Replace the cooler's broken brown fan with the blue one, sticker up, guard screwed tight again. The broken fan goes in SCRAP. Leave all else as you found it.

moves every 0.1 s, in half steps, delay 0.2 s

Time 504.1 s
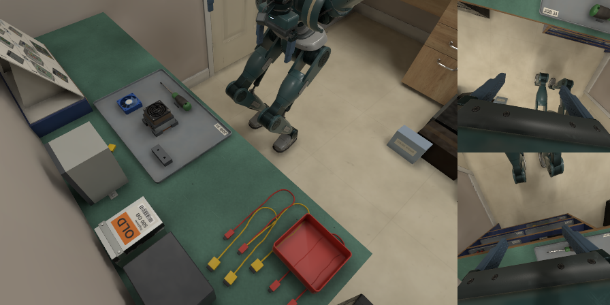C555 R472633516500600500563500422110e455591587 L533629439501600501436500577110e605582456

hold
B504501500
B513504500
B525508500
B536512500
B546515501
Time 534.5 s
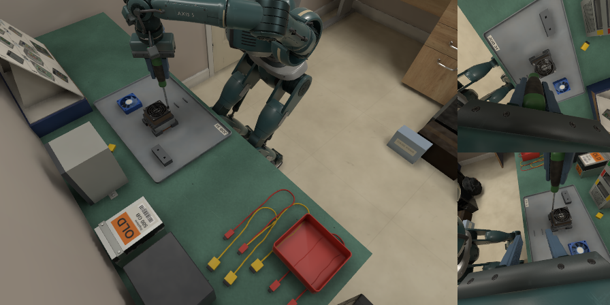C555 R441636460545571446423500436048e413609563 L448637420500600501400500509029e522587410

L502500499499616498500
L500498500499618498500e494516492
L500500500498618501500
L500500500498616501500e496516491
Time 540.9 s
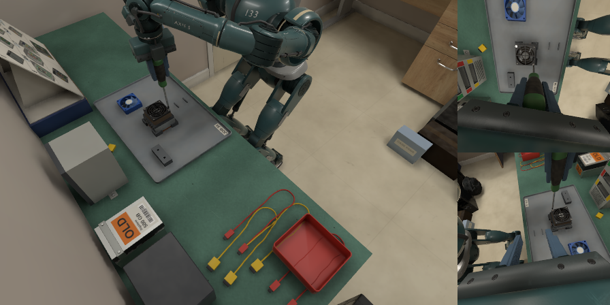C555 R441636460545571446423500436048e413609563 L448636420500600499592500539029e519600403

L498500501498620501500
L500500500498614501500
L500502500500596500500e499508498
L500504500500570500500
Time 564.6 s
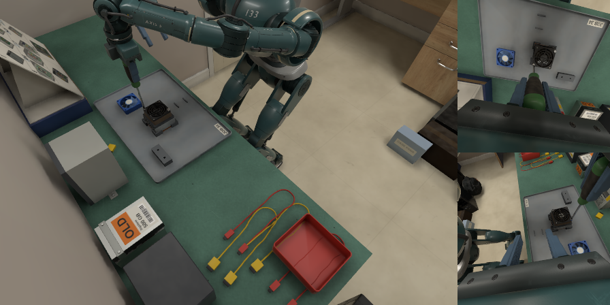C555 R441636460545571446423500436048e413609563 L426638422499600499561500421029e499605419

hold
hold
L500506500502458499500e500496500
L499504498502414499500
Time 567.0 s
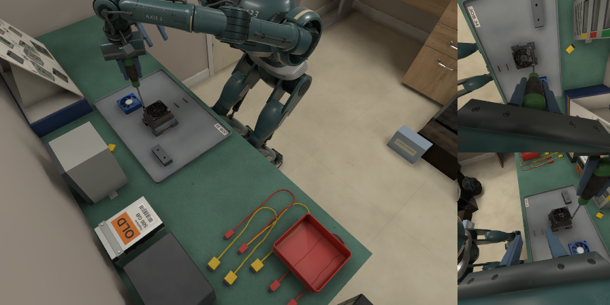C555 R441636460545571446423500436048e413609563 L426638422500600500407500464029e500599423

L501490502500546500500
L501494502500594500500e498502501
L502500499499614498500
L502500499497618499500
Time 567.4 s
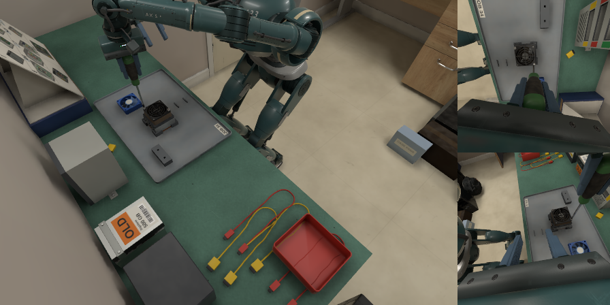C555 R441636460545571446423500436048e413609563 L426637423500600501405500469029e500598423

L502500499498618501500
L502498499500618500500e499504498
L501500497499618498500
L500500500497618499500
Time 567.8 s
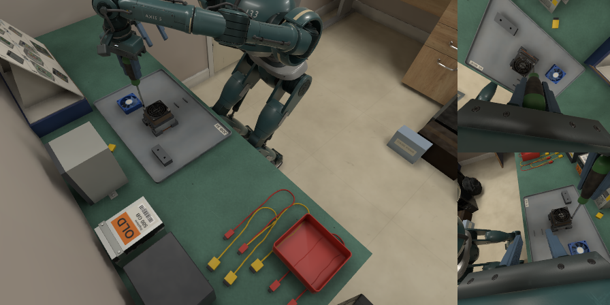C555 R441636460545571446423500436048e413609563 L427637422500600500416500554029e500600422

L500500500500618500500e499504498
L501498497500618500500
L501498497498620501500
L499500498497620499500
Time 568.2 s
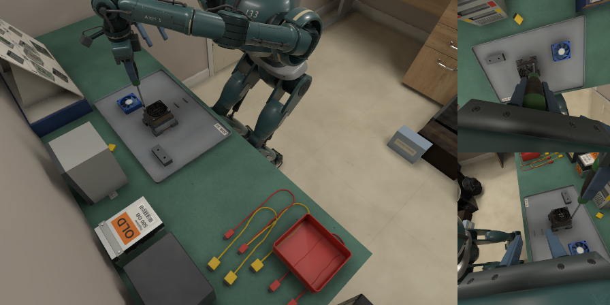C555 R441636460545571446423500436048e413609563 L427637422501600500478500598029e499601422

L499500498497618499500e498502501
L498500501500618500500
L499498498500618500500
L499500498498618501500
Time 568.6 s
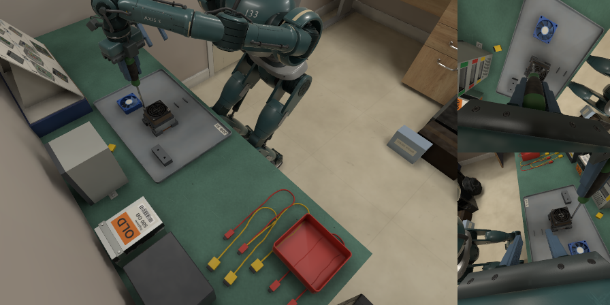C555 R441636460545571446423500436048e413609563 L427636422500600499571500570029e499602422

L498500501498620501500e500500500
L498500501499618498500
L498498501499618498500
L498500501498614501500
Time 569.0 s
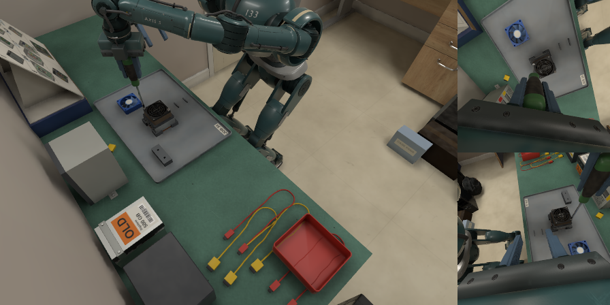C555 R441636460545571446423500436048e413609563 L426636421500600499599500489029e499603421

L500502500498596501500e502500495
L500504500500570500500
L500508500500540500500
L500512500500508500500
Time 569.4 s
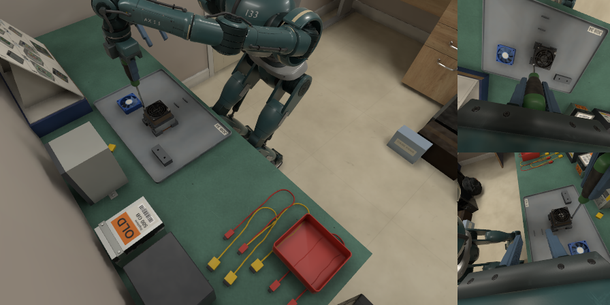C555 R441636460545571446423500436048e413609563 L426637422500600499568500427029e498605421

L500508500500464500500
L500504500500432500500
L499504498502448499500
hold
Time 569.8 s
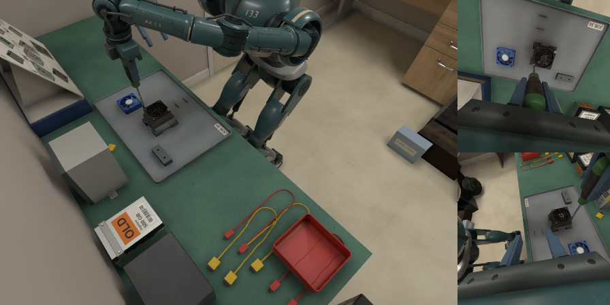C555 R441636460545571446423500436048e413609563 L426638422499600499569500427029e499605420

L500504500500496500500
hold
hold
L500504500499456498500e502494504
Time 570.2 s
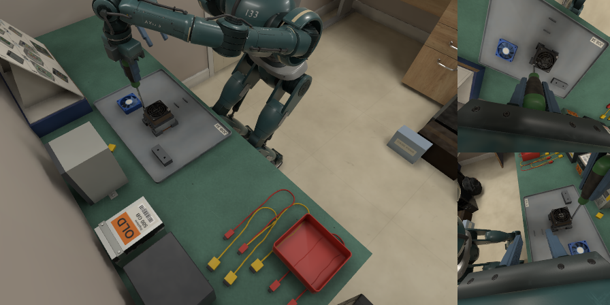C555 R441636460545571446423500436048e413609563 L426638421499600500579501439029e498605420

L500504500499414498500
L500504500500392500500
L502504499502384499500e503494501
L503504501502382499500
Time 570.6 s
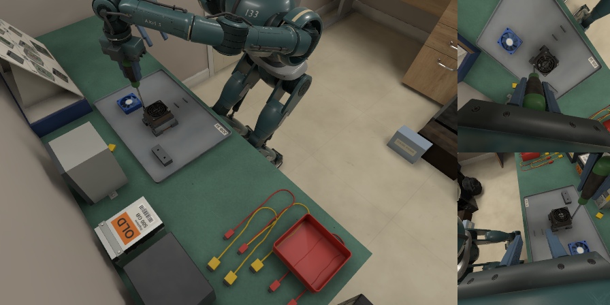C555 R441636460545571446423500436048e413609563 L426638422500600500594500466029e499604420

L501504502500380500500
L501506502501380497500e501496506
L501506502502380499500
L501506502502382499500
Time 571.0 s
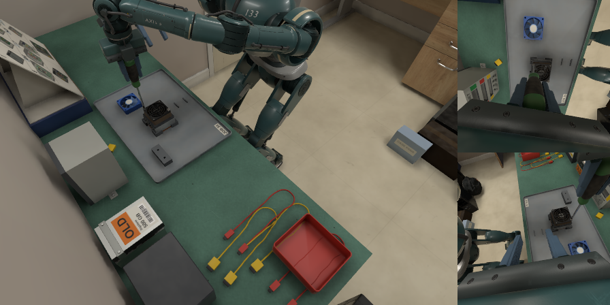C555 R441636460545571446423500436048e413609563 L427638422500600499580501560029e499603420

L501506502502380499500e502496504
L501506502502380499500
L499506503502380499500
L499506503504382498500e500494504
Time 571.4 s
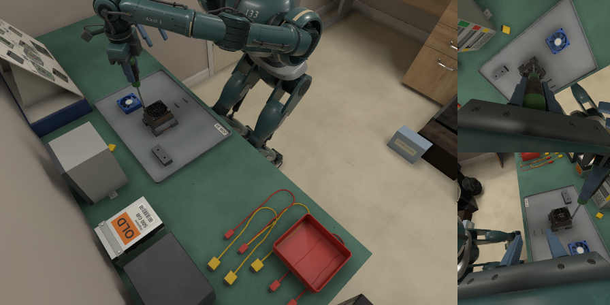C555 R441636460545571446423500436048e413609563 L427638422500600500503500600029e500602421

L499506503504382498500
L499506503502380499500
L499506503502380499500e502494504
L499506503502380499500
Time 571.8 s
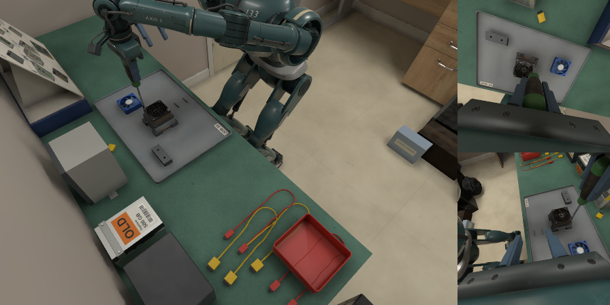C555 R441636460545571446423500436048e413609563 L427638422500600500432500573029e500600422

L499506503502382499500
L498506501503382501500e501492506
L498504501504388500500
L498498501502430499500
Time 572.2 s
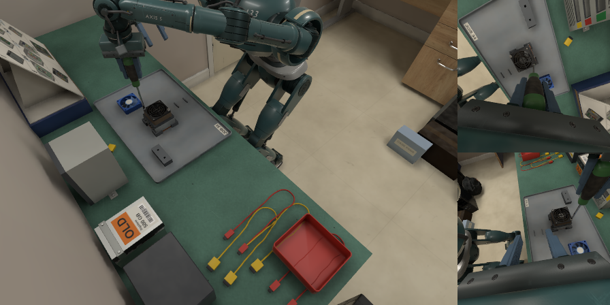C555 R441636460545571446423500436048e413609563 L426638422500600500402499482029e500599422

L499490503502482499500
L501490502500544500500
L501494502500594500500
L502500499500616500500e498502496
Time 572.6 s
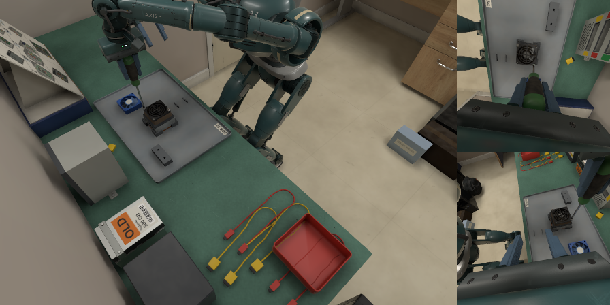C555 R441636460545571446423500436048e413609563 L426637422500600500416500445029e500598424

L502500499500616500500
L502498499498616501500
L502500499497616499500
L502500499497618499500e497504499
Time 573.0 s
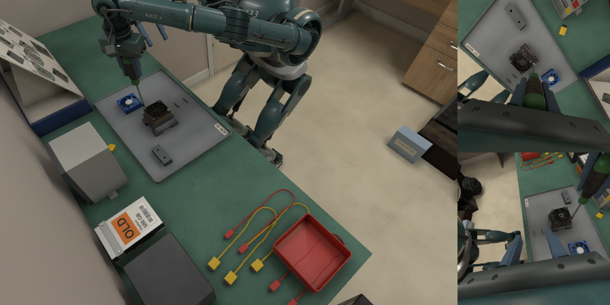C555 R441636460545571446423500436048e413609563 L427636422500600501405500531029e500599423

L502500499499618498500
L501500497500618500500
L499500498500618500500e501504497
L499498498498618501500
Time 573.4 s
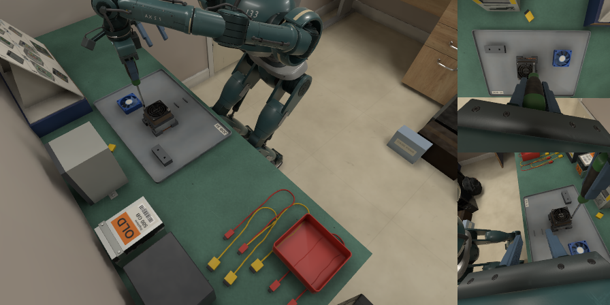C555 R441636460545571446423500436048e413609563 L427636422501600500455500589029e499601423

L500498500498618501500
L499500498497618499500
L499500498497618499500e499502503
L498500501500620500500
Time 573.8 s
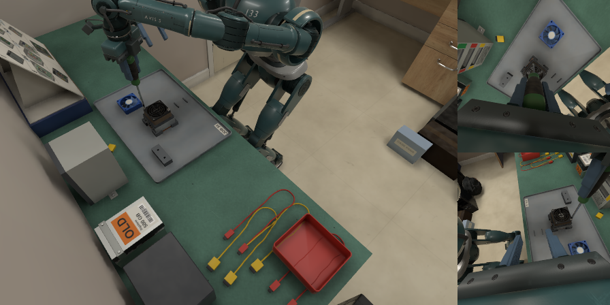C555 R441636460545571446423500436048e413609563 L427636422500600500541500591029e499602422

L499498498500618500500
L499500498498618501500
L498500501498618501500e499500498
L498500501499618498500
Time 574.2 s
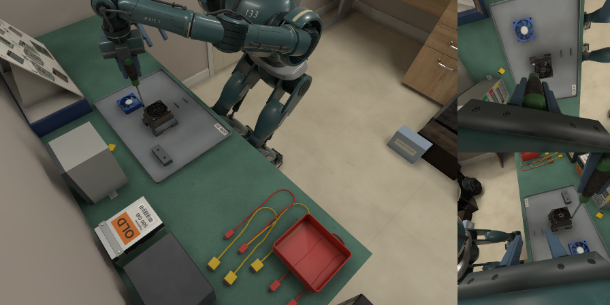C555 R441636460545571446423500436048e413609563 L426636421500600500599500515029e498603422

L498498501499616498500
L498502501500598500500
L500504500498570501500e504500494
L500508500498540501500
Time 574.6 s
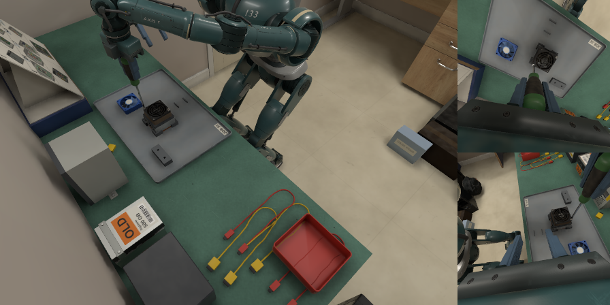C555 R441636460545571446423500436048e413609563 L426636422500600500575500434029e498604422

L500510500500506500500
L500508500502462499500
L502504499502432499500
L500504500500448500500
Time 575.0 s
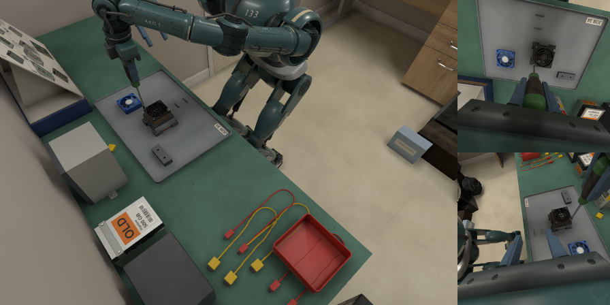C555 R441636460545571446423500436048e413609563 L426638422499600499561500421029e498605420

hold
hold
hold
L500504500500456500500e503494501
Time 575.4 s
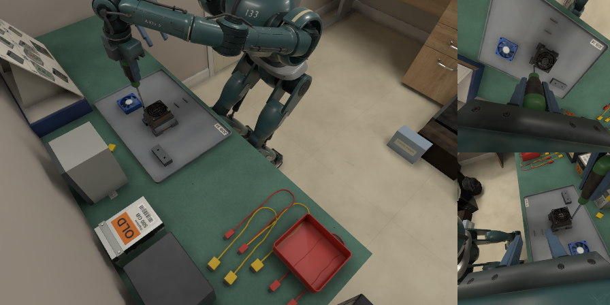C555 R441636460545571446423500436048e413609563 L426638422499600499581500442029e498605420

L502504499502414499500
L502504499502392499500
L502504499502384499500e503494501
L501504502500382500500
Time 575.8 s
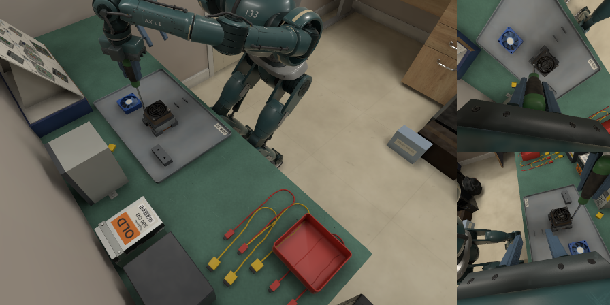C555 R441636460545571446423500436048e413609563 L426638421499600500598501479029e499604420

L501506502500382500500
L501506502502380499500e501496502
L501506502502382499500
L501506502502380499500
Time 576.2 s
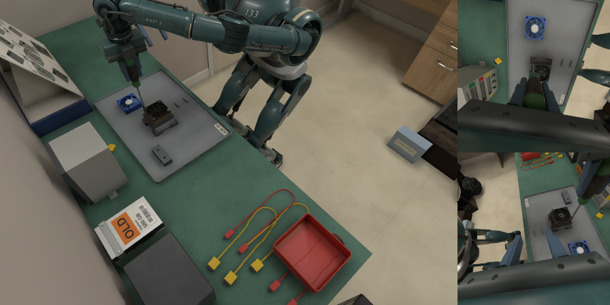C555 R441636460545571446423500436048e413609563 L427638422499600499578501562029e499603420

L501506502502382499500e500494504
L501506502504380498500
L499506503502382499500
L499506503502382499500e500494504
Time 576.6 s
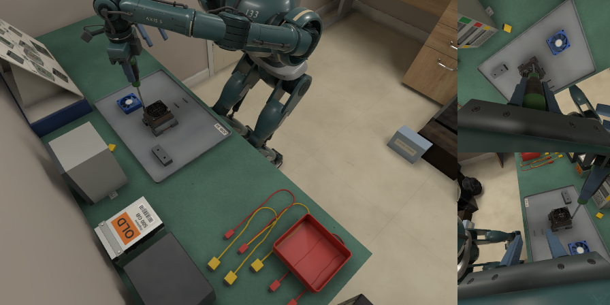C555 R441636460545571446423500436048e413609563 L427638422500600500511500599029e500602421

L499506503504380498500
L499506503504382498500
L499506503502384499500e502492504
L499506503502380499500
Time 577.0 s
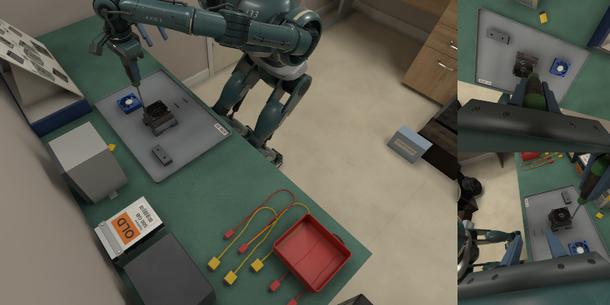C555 R441636460545571446423500436048e413609563 L427638422500600500422500562029e500600422

L499506503503380501500
L498506501503382501500e501492506
L498504501504390500500
L498498501502430499500
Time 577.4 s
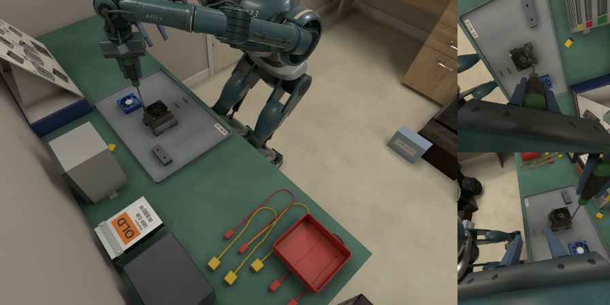C555 R441636460545571446423500436048e413609563 L427638422499600500401499489029e500599422

L499490503502482499500
L501490502500544500500
L501494502500594500500e499502498
L502500499500614500500
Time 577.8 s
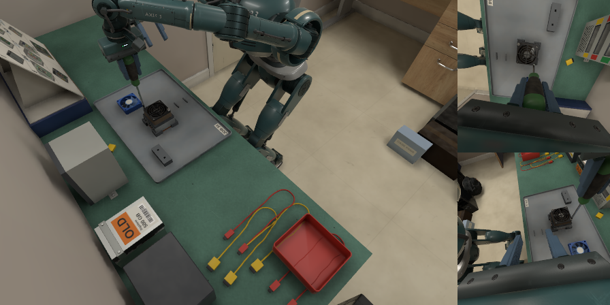C555 R441636460545571446423500436048e413609563 L426637422500600501416500446029e500598424

L502500499497616499500
L502500499497620499500e497506499
L500498500500618500500
L500498500500618500500
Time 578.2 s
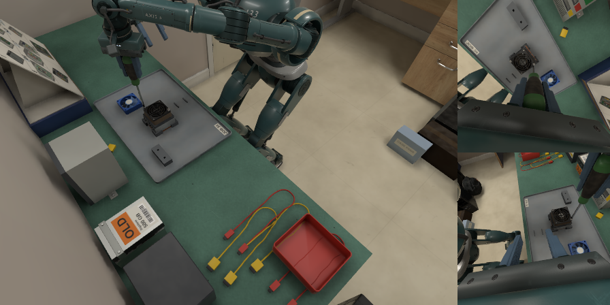C555 R441636460545571446423500436048e413609563 L427636422500600500404500528029e500599423

L502500499497618499500e499504498
L502500499497618499500
L501500497499618498500
L501500497500618500500e498504496
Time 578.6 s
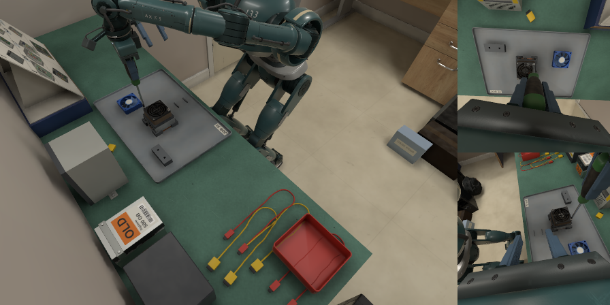C555 R441636460545571446423500436048e413609563 L427636422500600500461500592029e499600423

L499500498500620500500
L500498500498618501500
L499500498497616499500e499502498
L499500498497618499500
